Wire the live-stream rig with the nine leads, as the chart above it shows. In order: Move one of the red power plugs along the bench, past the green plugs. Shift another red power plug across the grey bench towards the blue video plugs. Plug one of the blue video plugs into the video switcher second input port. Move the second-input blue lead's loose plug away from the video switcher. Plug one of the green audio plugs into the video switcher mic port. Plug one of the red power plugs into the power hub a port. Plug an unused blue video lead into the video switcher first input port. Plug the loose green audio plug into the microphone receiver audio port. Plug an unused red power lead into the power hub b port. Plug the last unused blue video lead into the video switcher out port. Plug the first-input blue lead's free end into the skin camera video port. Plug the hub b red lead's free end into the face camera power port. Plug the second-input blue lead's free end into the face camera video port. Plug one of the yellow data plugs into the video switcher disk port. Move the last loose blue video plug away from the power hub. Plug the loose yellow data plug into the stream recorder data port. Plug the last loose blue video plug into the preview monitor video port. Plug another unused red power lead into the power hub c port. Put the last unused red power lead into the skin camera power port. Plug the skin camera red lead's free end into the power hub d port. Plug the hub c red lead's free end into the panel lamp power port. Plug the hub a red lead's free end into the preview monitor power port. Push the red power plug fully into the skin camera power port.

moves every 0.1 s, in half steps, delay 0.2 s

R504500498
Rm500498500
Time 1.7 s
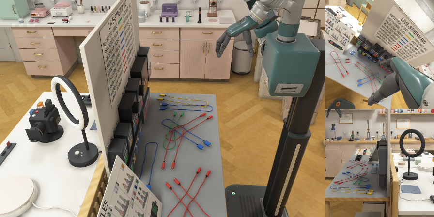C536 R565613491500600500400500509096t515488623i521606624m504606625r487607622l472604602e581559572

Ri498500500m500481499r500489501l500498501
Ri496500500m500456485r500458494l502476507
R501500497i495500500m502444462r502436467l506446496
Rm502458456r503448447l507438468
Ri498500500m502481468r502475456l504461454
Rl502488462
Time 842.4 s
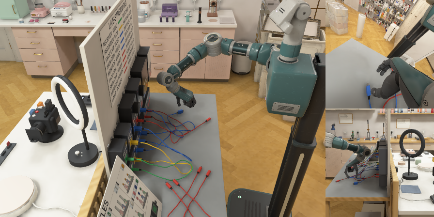C536 R526725573502599516599500487043t515513625i523572626m506569625r491540566l478539559e565650603

R488508498500536500500t500501499i500496499m500497499
R487506499500536500500t501506499i500495499m500496499r499500498l501500499
R487506501500538500500t500503500i500500499m501500500r499500500l501500500
R490506502500538500500t500506500i500499500m500499500
R490506502499538503500t500509498i500497499m500497499r500500498l500500498
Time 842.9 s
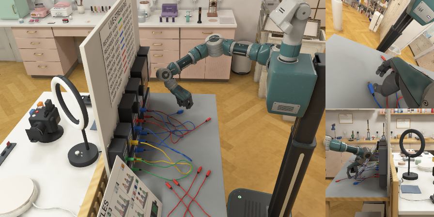C536 R524727573504600509592500460026t515524624i523565625m506565625r491540566l478539559e567653606

R489506500499538503500t500501500i500501500m500501500r500500501l500500501
R489506500500538500500t500498501l500500501
R489506500500536500500
R490506502501534502500i500502501
R492506501501530502500
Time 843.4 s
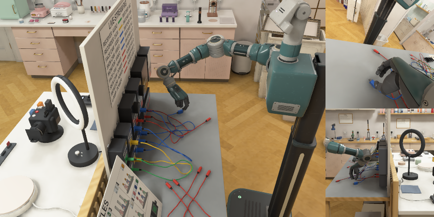C536 R520729574506600506569500428019t515530624i523564625m507564625r490540566l479539559e570656609

R493504499498524501500
R495502498498518501500
R497502499501510502500
R501500497
hold
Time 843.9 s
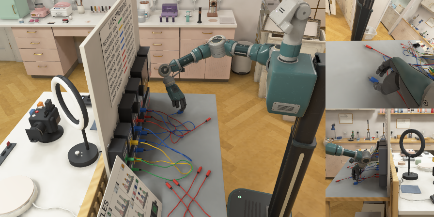C536 R518730575507600504550500413023t515528625i524566626m507565625r490540566l479539560e573658613

R501498497500500500500
hold
R501502497
R503512497
R503524497500502500500
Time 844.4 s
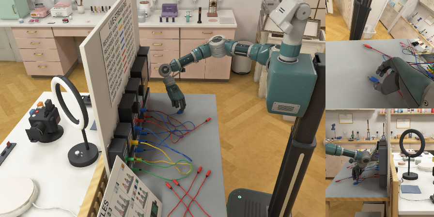C536 R517731575507600504548500412023t515528625i524566626m507565625r490540566l479539560e573657613

R501528497
R501522497
R503512497
hold
R502498499
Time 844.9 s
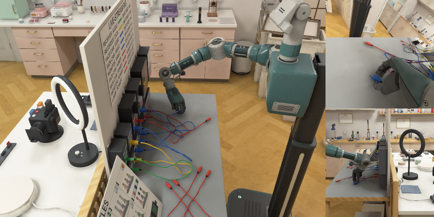C536 R517736575507600504547500412023t515528625i524566626m507565625r490540566l479539560e572660612

hold
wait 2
Rt500507500i500494500m500496501
hold
Ri500494500m500495500
Rt500506500i500494500m500494500
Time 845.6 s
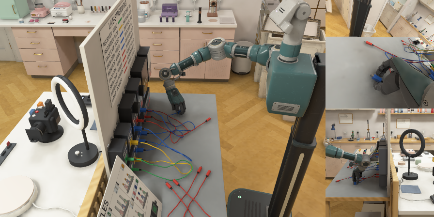C536 R517737575507600504547500412021t515529625i524565626m507565625r490540566l479539560e572661612

Rt500505500i500494500m500494500
Rt500501499i500498499m500497499
Rt500506498i499497498r500500499l500500499
Rt501511496i499496498m499497497r500500497l500500498
Rt501514495i499494498m499496497l501500497
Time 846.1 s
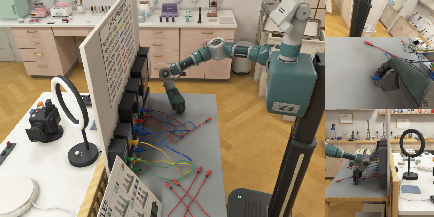C536 R517736575507600504547500412009t515535626i524558627m507559627r490540566l479539560e572661612

Rm499495498r500500497
Rt501512496r500500497l501501497
Rt502511497m500494498
Rr500500497l500500498
Rr500501497l500500498
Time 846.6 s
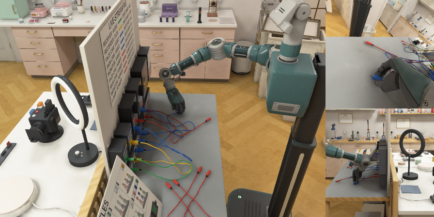C536 R517737575507600504547500412007t515536624i524559626m506559625r490540562l479540556e572661612

hold
Rr500501497l500501498
hold
R504498498500494500500
R506498500500482500500r500501499l500501498
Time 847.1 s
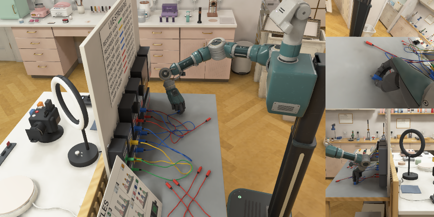C536 R517737575507600504547500412007t515536624i524558626m507559625r490541558l478541553e572661612

R510500498500474500500
R510500498500470500500
R511498500500470500500r500501499
R509498501500470500500
R509500501500470500500
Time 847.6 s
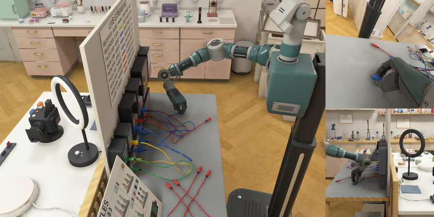C536 R519737575506600504561500421007t515536624i524558626m507559625r490542557l478542551e571661610

R508500499502470499500
R509498501502470499500
R509498501500470500500
R506498500500470500500
R504498500500470500500
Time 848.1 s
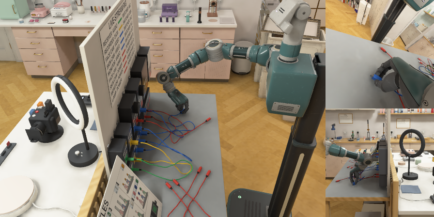C536 R521737576505600507582500443007t515536624i524558626m507559625r490543556l478542551e568660606

R504498498506470498500
R503500497515470494500
R500500496521472493500
R500500496524472494500
R501500497524470494500
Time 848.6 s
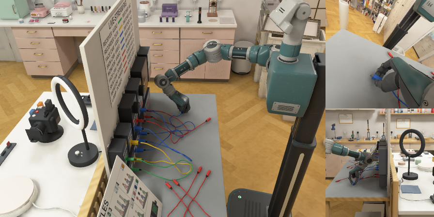C536 R521737577505599514595500468007t515536624i524558626m507559625r490543556l478542551e565659601

R501500497524470494500
R499500498524470496500
R499502498525470498500
R499502498526470500500
R499502498524470501500
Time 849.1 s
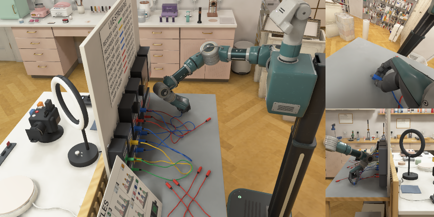C536 R521737577502593536600500495007t516536624i524559626m507558625r490543556l478542551e559658592

R499504498524478501500
R497504499525490503500
R497504499519498503500
hold
R502502499503500501500t500511496i498493497m500496498
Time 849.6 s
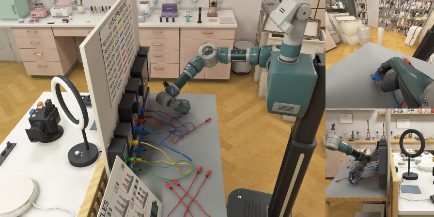C536 R520737578493584554599500513007t516536624i524559626m506558625r490543556l478542551e556657584

hold
hold
R501502497502502499500t500506498i500496499m500498499
R501502497504502500500t500500501i501500500m500500501
Rt500499500i500501500m500501500
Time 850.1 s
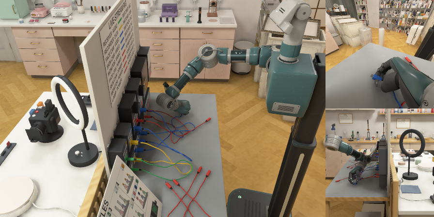C536 R519737578492582557599500514007t515536624i523559625m507558624r490543556l478542551e555657583

Rt500498500i500502500m500501500
Rt500498500i500502500m500502500
Rm500502500
Rt500499500i500501500m500501500
hold
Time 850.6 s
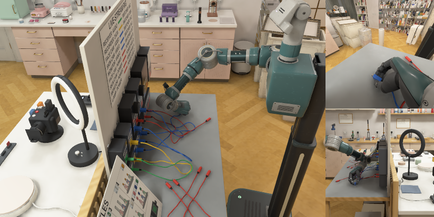C536 R519737578492581559599500513013t516533625i524562626m507560625r490543556l478542551e555658582

Rt500500499
hold
hold
Rt500501500
Rt499500500i500498500r500499502l500499502
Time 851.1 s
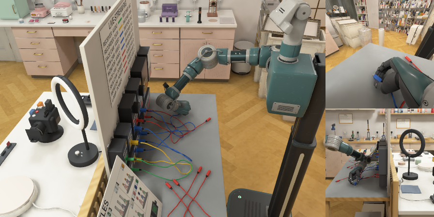C536 R519737578492581559599500513015t516532624i524562626m507561625r490543556l478542551e555658582

R503500497500504500500t500504500i500494499m499496500r500498510l501497509
R501498493500512500500t500505500
R499498492500514500500t499500500i500499500m500496501
R500498494500512500500t500499500m500496500
Rm500495500
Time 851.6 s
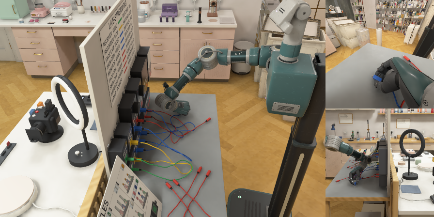C536 R519737578495581559600500507011t515533625i524559625m506558625r490540565l479539559e555659581

R503500497500502500500m500494500
Rt500509498i499496499m500498499
Rt501518494i498492497m499495496r500500497l500501498
Rt502524491i498489496m499493494l501500497
Rt501517494i499492497m499492496
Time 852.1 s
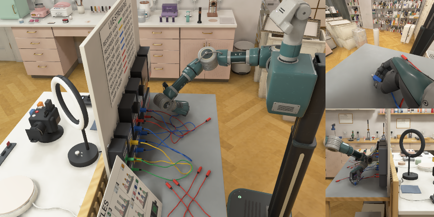C536 R519737577498581559600500503011t515531625i524560626m507554626r490541566l479539560e555660580

Rt502516495i499491497m500491496r500500497l501501497
Rt502516495l501500497
Rt502517494m499490495r500500497
R501498497t504530487i497485494m498484491r500500497l500500498
R501496497t507543475i495478489m498477486
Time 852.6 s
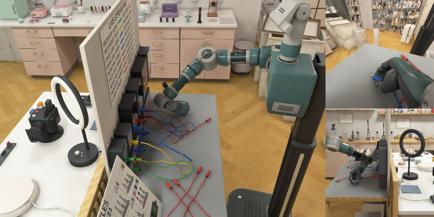C536 R519737577498581559600500504007t515534624i524558625m507556625r490541561l480539555e555660580

Rt507545473i495477489m498477485r500501497l500501498
Rt507546471i494477488m497475484
Rt508546471i493477488m498474483
Rt509546470i494476488r499501499l500501499
Rt509547469i494475487m498473482r499501499
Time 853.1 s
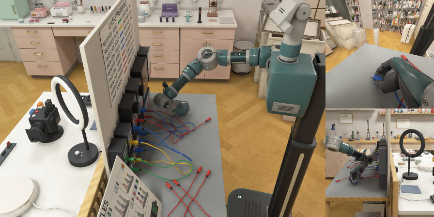C536 R519737577498581559600500504005t514536623i525557625m506556625r491541557l479540552e555660580

Rt509548468
Rt510548467i494473486m498472481r500501499l500501499
R501492497501496502500t510549466i495472485m498471480
R501484497499490507500t510550465
R500474496498482512500
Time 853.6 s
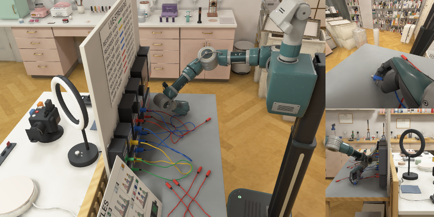C536 R519737577498581559600500504005t514536623i523557625m506556625r490542556l478542551e555660580

R500464494497474514500
R500460494496470517500
R500460494495470519500
R502464495493472520500
R502468495491472521500
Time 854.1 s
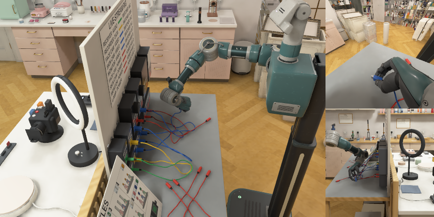C536 R518729576476581554596513524005t514536623i524557625m506556625r490543556l478542551e556650587

R503470497492474523500
R503474497490476524500
R503478497486476523500
R503480497484476524500
R503480497485478526500
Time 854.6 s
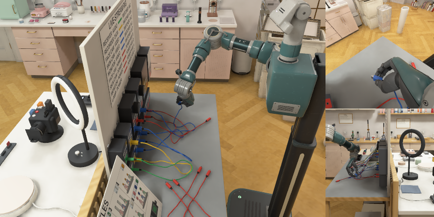C536 R517721575448577538583534544005t514536623i524557625m506556625r490543556l478542551e562638597

R503484497484480524500
R501486497482480525500e541486548
R501488497480480524500e547488552
R498488496478480524500
R497490497478480524500
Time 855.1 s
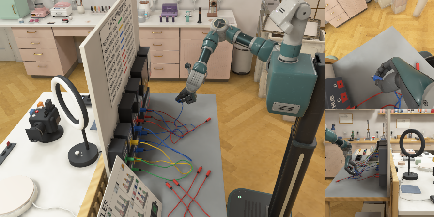C536 R517716574426566514563559551005t514536623i524557625m506556625r490543556l478542551e572633610

R492490497479478522500t511549465m498470479
R490490498478478520500
R488490496476478521500
R485490495475478519500
R480490493475478517500
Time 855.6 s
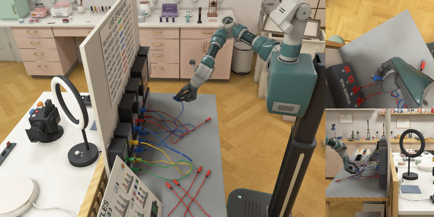C536 R514713572415550486539580546005t514536623i524557625m506556625r490543556l478542551e585635623

R475488493476478516500
R471488493476476514500e534508520
R466486492476474514500e525502513
R462484492477474512500
R459484491478474509500
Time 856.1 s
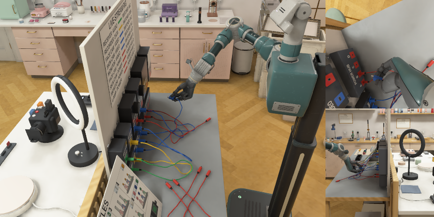C536 R508710570414533461520592534005t514536623i524557625m506556625r490543556l478542551e597639631

R454480489480472508500e495504498
R452478488480472508500e490524498
R449478487480472508500e488550498
R444476486480472510500e484572498
R450476484482472508500
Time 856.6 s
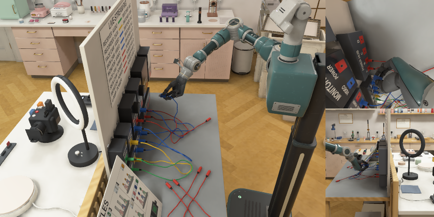C536 R495704567425513435504599515005t514536623i524557625m506556625r490543556l478542551e597640631

R462478486485478506500
R476486488490486506500
R491492493495492504500
hold
hold
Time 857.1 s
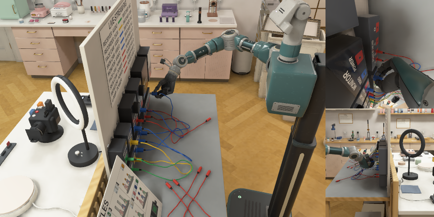C536 R485699564438499422496600502005t514536623i524557625m506556625r490543556l478542551e592655629

hold
R490502502504504500500
R476502506507508501500
R476500504505506502500
R482498499
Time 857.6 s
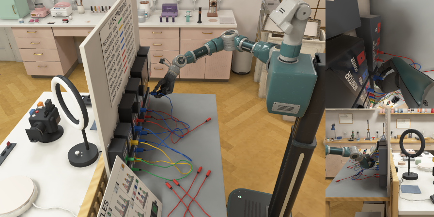C536 R483699565437500422496600504005t514536623i524557625m506556625r490543556l478542551e592656628

R493498499
Rt511549466i494472484m498470478
hold
R501498497
hold
R498498496496498495500
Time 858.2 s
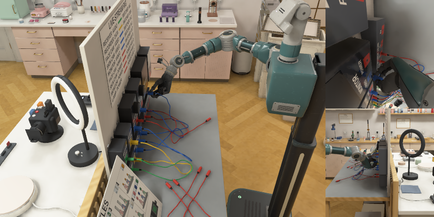C536 R480699566436501423495600505005t514536623i524557625m506556625r490543556l478542551e589655627

R497496497492496492500
R494496496493498494500
R493498499
R493498499500500500500
R493500499
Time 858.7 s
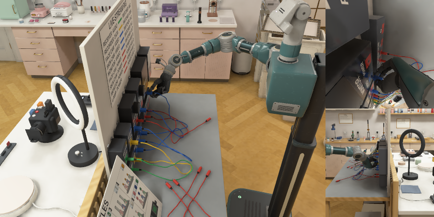C536 R478698566437500422499600501005t514536623i524557625m506556625r490543556l478542551e588657626

hold
hold
hold
R495500498503500503500
R491500499509500507500
R487500499
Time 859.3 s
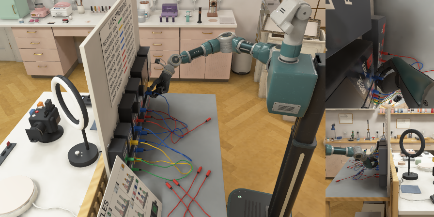C536 R478698566437500422499600501005t514536623i524557625m506556625r490543556l478542551e587657625

R485498500503500503500m498469477
hold
R487496499501502502500
R488496498
hold
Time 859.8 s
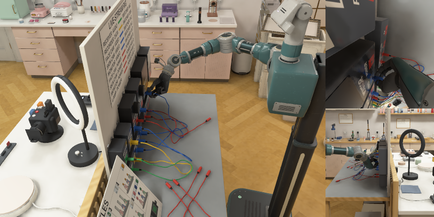C536 R477699566438502421496600505005t512536623i524556625m506556625r490543556l478542551e586657624

R488496498500502500500
R488494498501502493500
R486492497500504485500t515549466
R484492498499504483500
R480494498499504487500t512550464i494474485m498472481
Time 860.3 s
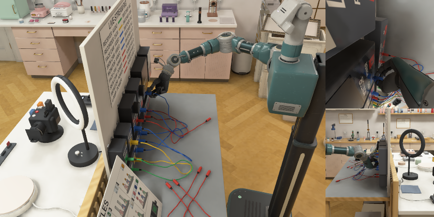C536 R477699566438504421499600506004t512536623i524556625m506556625r490543556l478542551e585657624

R480496500500504494500
hold
hold
hold
Rt516545468m497466478
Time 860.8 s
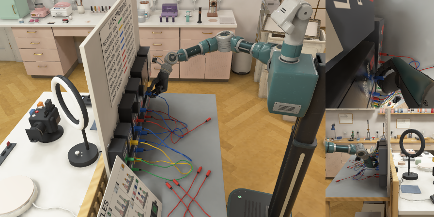C536 R476699566438509422508600504003t509539622i524556625m506559626r490543556l478542551e583655622

Rt516545468m497466478
hold
hold
hold
R490488496501506497500
R490486496500510489500
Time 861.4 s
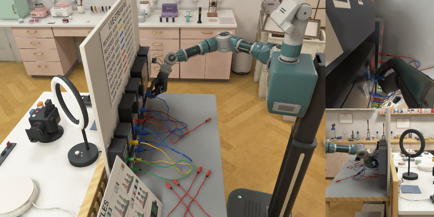C536 R475700566438509422509599505002t507541621i524556625m507561627r490543556l478542551e582655622

R490484496499512487500
R491484495499512487500t520541471m496464476
hold
hold
Rt522539472i495477487m495462475
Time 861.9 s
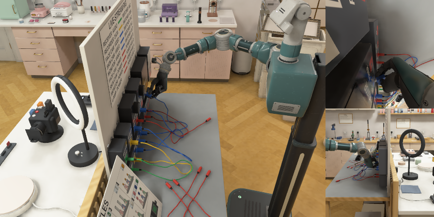C536 R475700566434516426520598503000t502545619i523554624m508562628r490543556l478542551e581651621

hold
R497496497t523537474i496485491m494462476
hold
hold
Rt524530478i497487492
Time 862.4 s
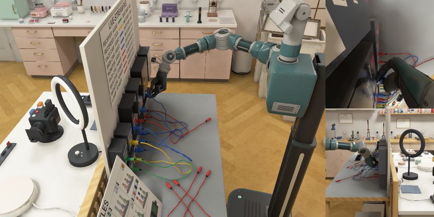C536 R474699566434516427520598503000t498553615i521542619m509563629r490543556l478542551e580651621

Rt523524483
hold
R506486498
R517488495500500506500
R538496493501500517500
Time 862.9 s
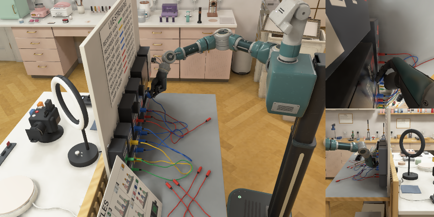C536 R474699566433516427521598503000t497561611i520540619m511563629r490543556l478542551e580651621

R560516494503500527500t524525483i499497499m492461476
R563528500503496529500e559518538
R553528502503492527500
R530520500501494519500t524526481i500499500m491458475
R514512498501498508500
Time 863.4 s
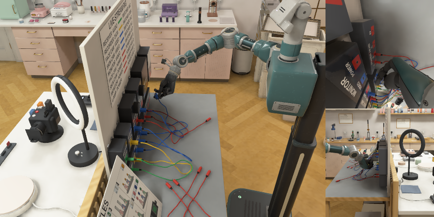C536 R486701566433504426502600504000t497562611i518530613m511563629r490543556l478542551e591652628

hold
Ri499498499
Rt520513491m495476483
Rm496479486
Rt521514490
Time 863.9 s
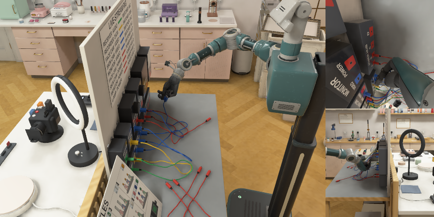C536 R489703566434501425495600505000t500572605i517528613m506544621r490543556l478542551e596655631

R501498497t517495508i503511508m498494496l500500501
Rt517494508r500500502l500499502
Rt517492509i503511507m498495497
Rt516491508m499495497
Rt516496505i500500499m498493495r500501498l500501498
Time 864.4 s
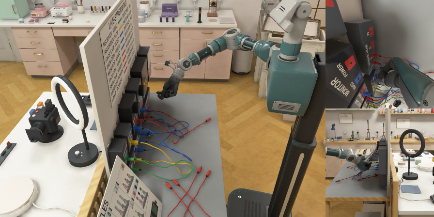C536 R489703566434501425496600505000t500569609i520537620m507546623r490543557l478541552e596655631

Rt519500502i499497498m500493494
Rt514493506i501500500m500496497
Rt510495505i501501501m502499498r499501498l500500499
Rt515491508i502508504m503499498l500500499
Rt509471515i503527509m501494487r500499500
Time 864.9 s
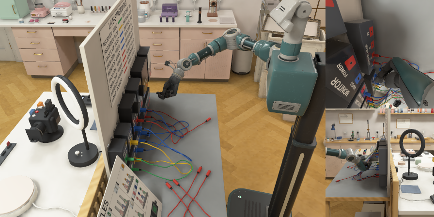C536 R489703566434501425496600505000t499566609i520538620m506544621r490543556l478542550e596655631

Rt504445517i500547508m501494472r500498504l501500501
Rt507431514i496552502m504502459r500497508l501499503
Rt512442507i493539496m505508467r500498510l501499507
Rt510463498i494523495m502508480l501498506
Rt509481496i496511496m501503495
